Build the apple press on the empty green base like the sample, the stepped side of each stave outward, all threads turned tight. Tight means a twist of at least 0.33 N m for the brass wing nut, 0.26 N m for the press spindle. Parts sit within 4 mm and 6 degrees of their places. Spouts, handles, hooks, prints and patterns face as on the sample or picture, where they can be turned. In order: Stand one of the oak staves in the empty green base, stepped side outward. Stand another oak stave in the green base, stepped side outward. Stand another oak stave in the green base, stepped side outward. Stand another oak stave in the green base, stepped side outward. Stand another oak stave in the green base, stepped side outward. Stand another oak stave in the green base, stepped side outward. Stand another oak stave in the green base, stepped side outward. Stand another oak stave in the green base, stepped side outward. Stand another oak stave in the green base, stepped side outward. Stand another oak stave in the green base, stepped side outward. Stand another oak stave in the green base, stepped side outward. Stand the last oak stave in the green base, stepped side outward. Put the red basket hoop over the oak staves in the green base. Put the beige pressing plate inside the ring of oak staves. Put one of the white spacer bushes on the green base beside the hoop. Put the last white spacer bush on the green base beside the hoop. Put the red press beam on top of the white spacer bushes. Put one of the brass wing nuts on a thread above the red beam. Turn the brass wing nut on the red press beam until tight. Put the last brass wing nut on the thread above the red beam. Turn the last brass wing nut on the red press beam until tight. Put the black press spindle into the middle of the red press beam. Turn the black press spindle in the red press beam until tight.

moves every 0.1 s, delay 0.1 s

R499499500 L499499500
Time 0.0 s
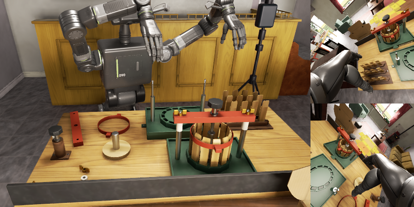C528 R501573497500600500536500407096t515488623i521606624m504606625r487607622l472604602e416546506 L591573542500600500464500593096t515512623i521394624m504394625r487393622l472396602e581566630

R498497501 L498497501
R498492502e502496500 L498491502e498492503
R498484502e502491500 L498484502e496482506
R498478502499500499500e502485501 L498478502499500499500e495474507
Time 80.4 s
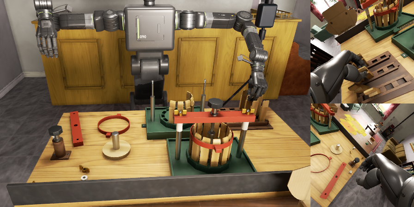C528 R392575507500600500532500405030t515524624i521569625m504569625r488570622l472572609e357557596 L623638528479598498493500600007t515465624i524443626m506443626r490460566l479461560e630559624

Lt500498499i500503499m500501499
Lt501492497i499504498m500503498r500500499l500500499
Lt502487495i498506496m499505497r500500497l500500497
Lt502483494m499505497l501500497
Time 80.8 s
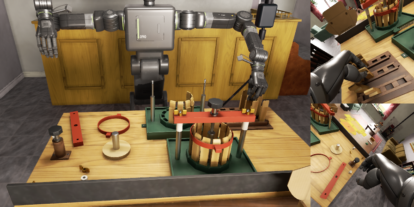C528 R392575507500600500532500405030t515524624i521569625m504569625r488570622l472572609e357557596 L623638528479598498493500600005t515466625i524447626m506445625r490460565l479461559e630559624

L500499500i498506496r500500497
L500493500t502484495i498509497m500507498r500500497l501499497
L498485500
L493476499500501500500r500500497l500500498
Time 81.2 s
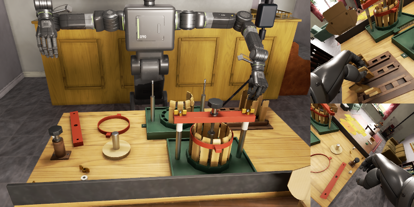C528 R392575507500600500532500405030t515524624i521569625m504569625r488570622l472572609e357557596 L623636528479598498493500600004t515463624i524445626m506444625r490460561l479461556e630559624

L486470500500503500500r500499497l500500498
L471468500500505500500
L457469500500507500500m499507496r500499498l500499498
L448470500500509500500
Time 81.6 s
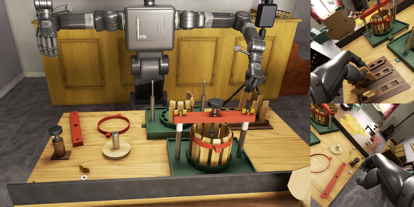C528 R392575508500600500532500405030t515524624i521569625m504569625r488570622l472572609e357557596 L614624528479598499498501600003t515464624i524446626m506445626r490459558l479460553e630559628

L444469501500510500500
L442469501500510501500r500499499l500499499
L443469501500510501500
L443470500500510501500
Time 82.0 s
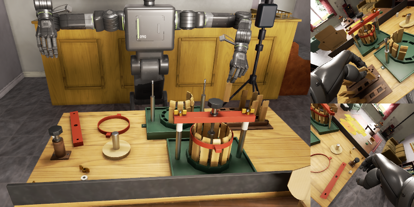C528 R392575508500600500532500405030t515524624i521569625m504569625r488570622l472572609e357557596 L591612529479598502511501599003t515464624i524446626m506445625r490459557l478459552e630558626

L443469500500510500500r499499499l500499499
L443470500500510500500
Re500501500 L443469500500510501500e497484464
L444470501500510501500e494480461
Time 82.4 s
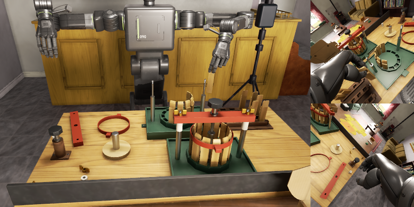C528 R392575507500600500532500405030t515524624i521569625m504569625r488570622l472572609e357557596 L568599529480598504526501597003t515464624i524446626m506445625r490458556l478458551e631556616

Re500498500 L444470501500510500500e491477460
L449481501500509501500
L455491501500508501500
L467509501500506501500
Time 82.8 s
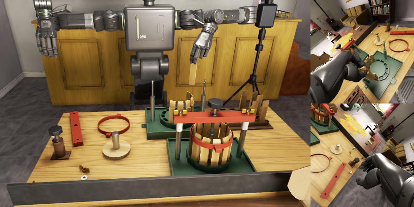C528 R392575507500600500532500405030t515524624i521569625m504569625r488570622l472572609e357557596 L545590529480598507538501592003t515464624i524446626m506445625r490458556l478458551e627547599

L479522500499504501500
L490531500
L496535501500501500500
L500537501e498510494
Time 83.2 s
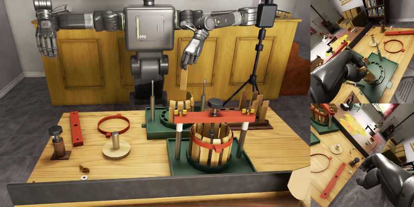C528 R392575507500600500532500405030t515524624i521569625m504569625r488570622l472572609e357557596 L537599529480598507543502590003t515464624i524446626m506445625r490458556l478458551e624548590

L501537500e500510496
L501536500e500511496
L501535500
L501530500
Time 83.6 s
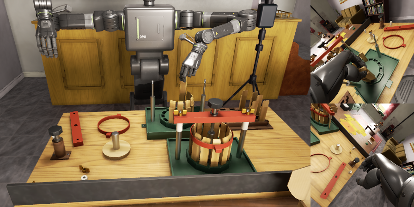C528 R392575507500600500532500405030t515524624i521569625m504569625r488570622l472572609e357557596 L537615530481598508543501590003t515464624i524446626m506445625r490458556l478458551e624552588

L501524501
L501512501
L501504500
hold
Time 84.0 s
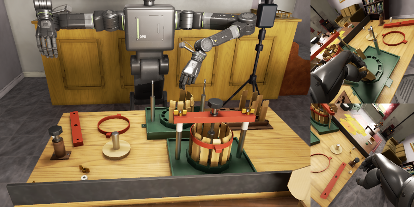C528 R392575507500600500532500405030t515524624i521569625m504569625r488570622l472572609e357557596 L537623530481598508543501590003t515464624i524446626m506445625r490458556l478458551e623556586

Lt502485495i498510496m500506497r500499500
hold
hold
hold
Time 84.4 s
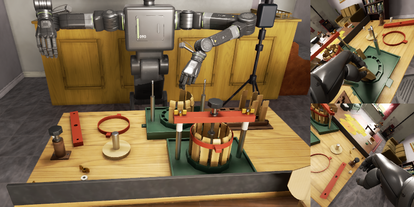C528 R392575507500600500532500405030t515524624i521569625m504569625r488570622l472572609e357557596 L537623530481598508543502590003t515464624i525446626m506445625r490457556l478458551e623556586

L502499501
hold
hold
hold
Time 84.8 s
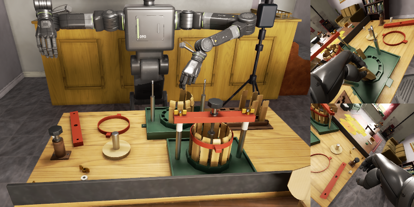C528 R392575507500600500532500405030t515524624i521569625m504569625r488570622l472572609e357557596 L537623530481598507543502590003t515464624i525446626m506445625r490457556l478458551e624556586

L500500501499498499500
L500501501499495498500
L500502501499494497500
L500502501499495497500
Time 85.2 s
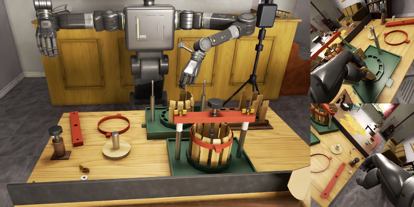C528 R392575507500600500532500405030t515524624i521569625m504569625r488570622l472572609e357557596 L537623530482598506539502592003t515464624i525446626m506445625r490457556l478458551e623557586

L500503501499497498500
L500505500
L501506500
L501506500
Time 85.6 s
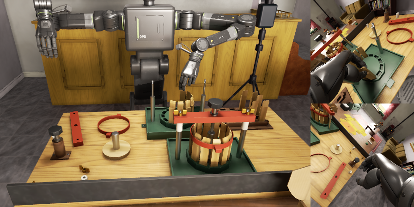C528 R392575507500600500532500405030t515524624i521569625m504569625r488570622l472572609e357557596 L537625530485599504536502593003t515464624i525446626m506445625r490457556l478458551e623558584

L501506500
L500505500
L500503500
hold
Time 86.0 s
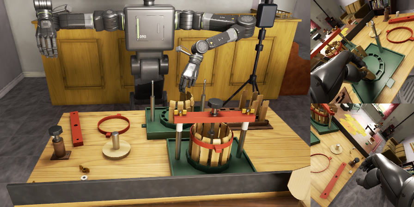C528 R392575507500600500532500405030t515524624i521569625m504569625r488570622l472572609e357557596 L537628530485599504536502593003t515464624i525446626m506445625r490457556l478458551e622560584

L501500501t503485495i497510496
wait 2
L501499500
L501500500
L501504500
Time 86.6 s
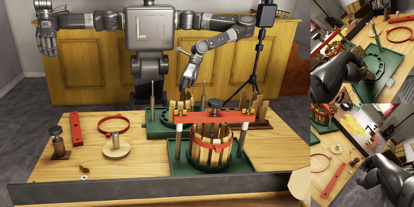C528 R392575507500600500532500405030t515524624i521569625m504569625r488570622l472572609e357557596 L537628530485599504536502593003t515464624i525446626m506445625r490457556l478458551e622560584

L501509500
L500510500
L500509501t503488497i497508497m500505498
L501505500t501496499i499503499m500502499
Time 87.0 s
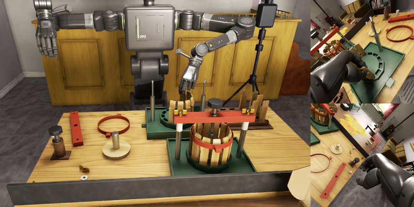C528 R392575507500600500532500405030t515524624i521569625m504569625r488570622l472572609e357557596 L537631530485599504536502593003t515464624i525446626m506445625r490457556l478458551e622561583

Lt500501500i500499500m500499500
Li501499500m500498500
Lt500501500i500498500m500498500
Lt500502500i500498500m500497500
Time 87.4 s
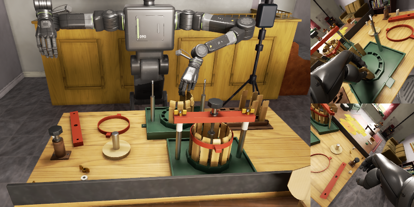C528 R392575507500600500532500405030t515524624i521569625m504569625r488570622l472572609e357557596 L537632530485599504536502593007t515466625i525445626m507443625r490457556l478458551e622562583

Lt500506500i500493500m500495500r500501501l500501501
Li500491500m500494500r500500503
Lt500502500i499493500r500501504l500501504
Lr500503504l501502506
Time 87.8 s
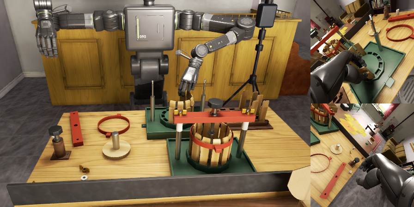C528 R392575507500600500532500405030t515524624i521569625m504569625r488570622l472572609e357557596 L537632530485599504536502593019t514471625i525437626m507437625r490457558l478459552e622562583

Li499500500r500502506
Lr500500504l500500503
L501498501r500499503l500500502
L501490501r500500502
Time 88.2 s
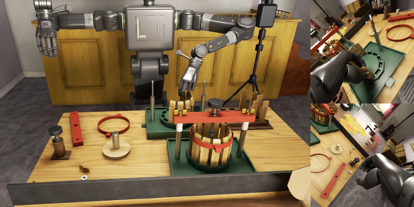C528 R392575507500600500532500405030t515524624i521569625m504569625r488570622l472572609e357557596 L537632530485599504536502593019t514470625i523436626m507436625r490459564l478460558e622562583

L501480500e502487502
L504471500500499500500l501500501
L509467502500498499500r500500501
L521468504499497497500
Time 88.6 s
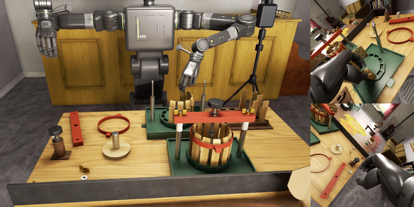C528 R392575507500600500532500405030t515524624i521569625m504569625r488570622l472572609e357557596 L538624530485599504535502594019t515470625i523436626m507436625r490460565l478461559e623558585

L534472507499495496500
L548479509499493494500
L558485510498491493500
L563491511498491492500
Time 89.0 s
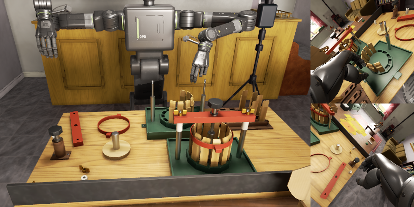C528 R392575507500600500532500405030t515524624i521569625m504569625r488570622l472572609e357557596 L554613533492600501527501596019t515470625i523436626m507436625r490459566l479460559e628554598

L564495511499491492500
L563501510500490492500
L562506509500490492500
L561512509500491492500e495510541
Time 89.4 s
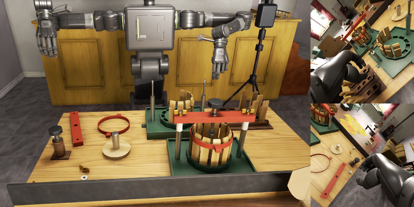C528 R392575508500600500532500405030t515524624i521569625m504569625r488570622l472572609e357557596 L580612537502600499514501599019t514470625i523436626m507436625r490459566l479460559e631558622

L562517509500491492500e495510536
L560521509500491492500e495507530
L558523509500491492500e495503523
L551522508500492493500e496501517
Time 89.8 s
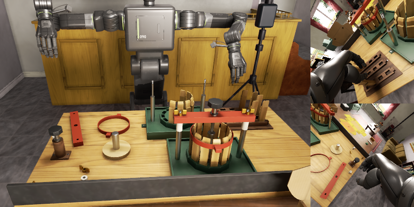C528 R392575508500600500532500405030t515524624i521569625m504569625r488570622l472572609e357557596 L606620542513599500501500600019t514470625i523436626m507436625r490459566l479460559e629561637

L542519506500493494500e497501509
L526518503501496496500e499502502
L513517501501498498500e501500499
L504511499
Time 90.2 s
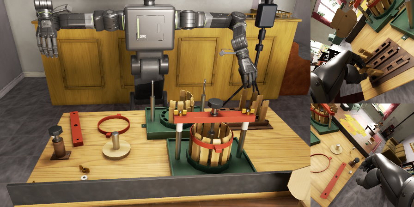C528 R392575508500600500532500405030t515524624i521569625m504569625r488570622l472572609e357556596 L621628544520598502493500600019t514470625i523436626m507436625r490459566l479460559e627562642

hold
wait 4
L500500499
L499500499
hold
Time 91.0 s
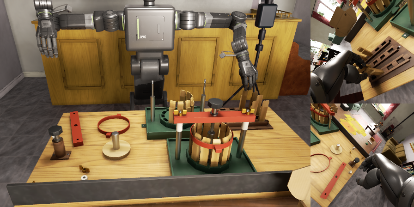C528 R392575508500600500532500405030t515524624i521569625m504569625r488570622l472572609e357557596 L622630544521598502492500600019t514470625i523436626m507436625r490459566l479460559e628561641

L500500499
hold
hold
L500509500
L500518500
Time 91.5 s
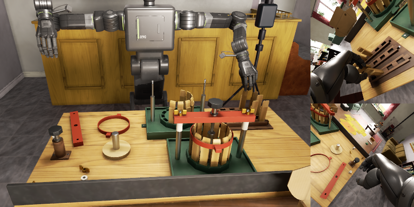C528 R392575508500600500532500405030t515524624i521569625m504569625r488570622l472572609e357557596 L621630544521598502492500600019t514470625i523436626m507436625r490459566l479460559e628561641

L500519499
L500515499t501496500i500505500m500503500
L500509499t501494500i500507500m500506500
Lt500494500i500508499
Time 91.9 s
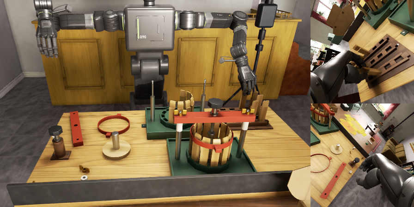C528 R392575508500600500532500405030t515524624i521569625m504569625r488570622l472572609e357557596 L621638544520598502492499600015t515468625i524438626m507437626r490459566l479460559e628561638

Lt500494500i500508499m500506500
Lt500495500i500507500m500506500
L500499499500501500500t500499500i500501500m500506500
L500500500t501494497i499503498m499502498
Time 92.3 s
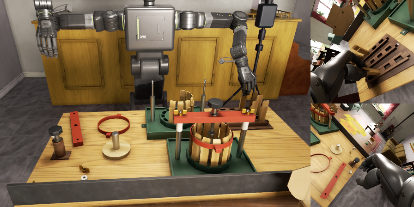C528 R392575508500600500532500405030t515524624i521569625m504569625r488570622l472572609e357557596 L621638544521598502492500600005t515465626i524445627m507444626r490459566l479460559e629561638

Lt501487496i498506497m499503497r500500498l500500498
Lt502481493i498507496m499504496r500500497
Lt502483494m500506497r500500497l501500497
L500498499i498509496r500500497
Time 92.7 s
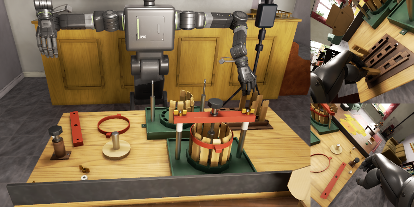C528 R392575508500600500532500405030t515524624i521569625m504569625r488570622l472572609e357557596 L621638544521598502493500600004t515463624i524445626m506443625r490460564l479460558e629561638

L500492499t502486495r500500497l501499498
L500485499r500500497l500500498
L498475498
L496468497r500499497l500500498
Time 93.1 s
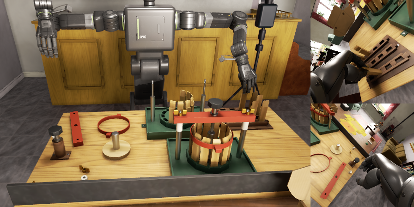C528 R392575508500600500532500405030t515524624i521569625m504569625r488570622l472572609e357557596 L621634544521598502493500600004t515463624i523445626m507444625r490460560l479460555e628561639

L490464494
L482465490r500499497l500499498
L468468482500500500500
L456470476
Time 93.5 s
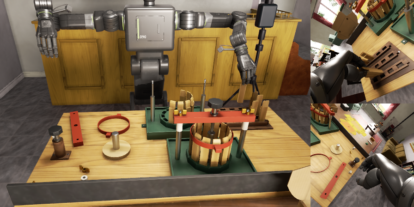C528 R392575508500600500532500405030t515524624i521569625m504569625r488570622l472572609e357557596 L616620541521598502493500600004t515463624i523445626m507444625r490459557l478459553e628560639

L449474472r499499499l500499499
L445476470499500500500
Re500501500 L443476472e499484437
L441476477e493480435
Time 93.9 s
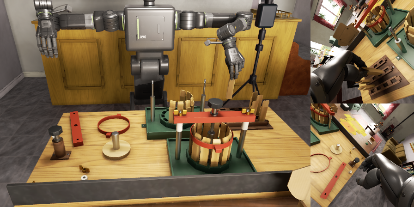C528 R392575507500600500532500405030t515524624i521569625m504569625r488570622l472572609e357557596 L594609530521598501493501600004t515463624i523445626m507444625r490458556l478458551e631558620

L441475484e487477437
Re500497501 L439476491e481478440
L439475498e476476442
L438475505e471476444
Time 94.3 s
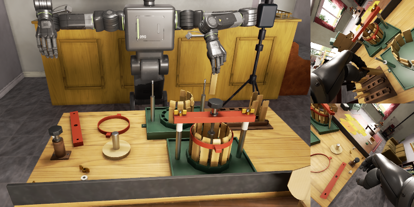C528 R392575507500600500532500405030t515524624i521569625m504569625r488570622l472572609e357557596 L569599524521598501493501600004t515463624i523445626m507444625r489458556l478458551e626549594

L439476510e467474448
L440477513499500500500e460472450
L443484513e456474454
L448494513
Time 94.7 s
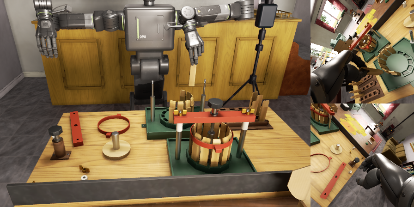C528 R392575507500600500532500405030t515524624i521569625m504569625r488570622l472572609e357557596 L544589528521598499493502600004t515463624i523445626m507444625r489458556l478458551e612538572

L461508510
L474522507
L487532504
L495536502
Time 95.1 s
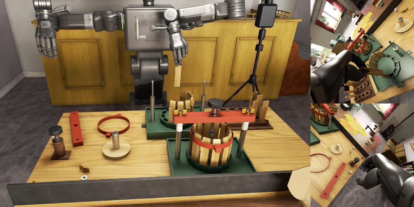C528 R392575507500600500532500405030t515524624i521569625m504569625r488570622l472572609e357557596 L528595531522598500493502600004t515463624i523445626m507444625r489458556l478458551e596535557

L500538501e494520490
L501538501
L501537501
L501537501
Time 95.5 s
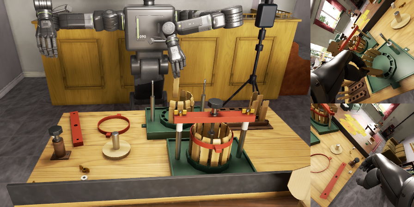C528 R392575507500600500532500405030t515524624i521569625m504569625r488570622l472572609e357556596 L528611531521598500493502600004t515463624i523445626m507444625r489458556l478458551e593543552

L501532501
L501524501e495513496
L501513500
L501504500
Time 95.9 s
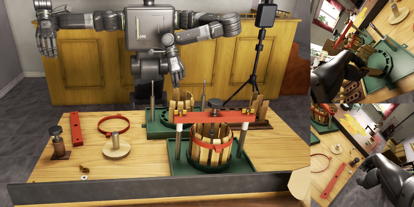C528 R392575507500600500532500405030t515524624i521569625m504569625r488570622l472572609e357557596 L528623531521598500493502600004t515463624i523445626m507444625r489458556l478458551e592552550

hold
hold
L501499501
hold
L502499502
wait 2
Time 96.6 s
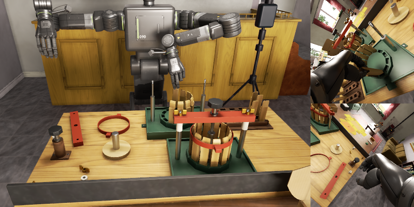C528 R392575507500600500532500405030t515524624i521569625m504569625r488570622l472572609e357557596 L528623531521598500493502600004t515463624i523445626m507444625r489458556l478458551e592552550

hold
L501500501501496499500
L501502501502493498500
L501504500
L501506500
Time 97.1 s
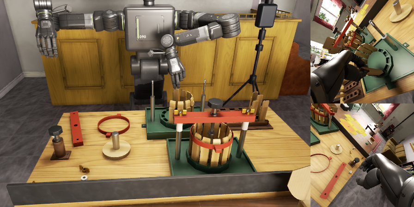C528 R392575507500600500532500405030t515524624i521569625m504569625r488570622l472572609e357557596 L528624532522597502488501599004t515463624i523445626m507444625r489458556l478458551e590553549

L501506500
L501506501
L501506501
L501505501
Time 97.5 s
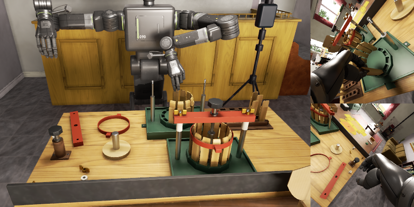C528 R392575507500600500532500405030t515524624i521569625m504569625r488570622l472572609e357557596 L528626532523597503487500599004t515463624i523445626m507444625r489458556l478458551e589555548

hold
hold
hold
L501505501
L501510501
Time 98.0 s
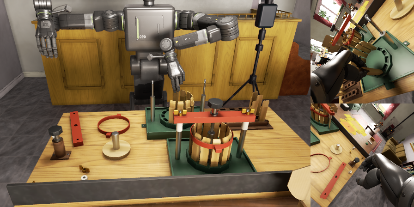C528 R392575507500600500532500405030t515524624i521569625m504569625r488570622l472572609e357557596 L528628532523597503487500599004t515463624i523445626m507444625r489458556l478458551e589556548

L501511501
L501508500t501489497i499507498m499505498
L501504500t500496499i500502499m500502499
Lt500501500i500499500m500499500
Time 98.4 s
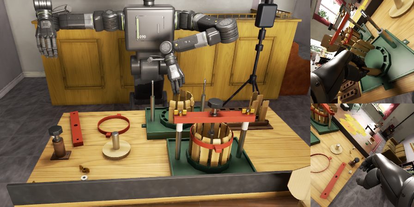C528 R392575507500600500532500405030t515524624i521569625m504569625r488570622l472572609e357557596 L528632532523597503487500599004t515463624i524445626m507443625r489458556l478458551e589558548

Lt500501500
Lt500502500i499498500m500498500
Lt500502500i500498500m500498500
Lt500505500i500493500m500495500r500501501l500501501
Lm500495500r500501504l500500503
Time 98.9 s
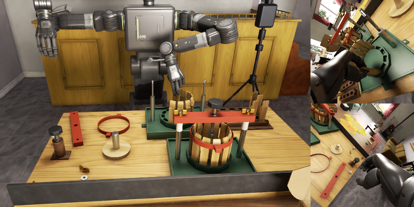C528 R392575507500600500532500405030t515524624i521569625m504569625r488570622l472572609e357557596 L528632532523597503487500599009t514466625i523442626m507441625r489458556l478458551e589559548

Ll501502505
Lr500501507l501501503
Lt501501500l501502503
Lr500500504l501501503
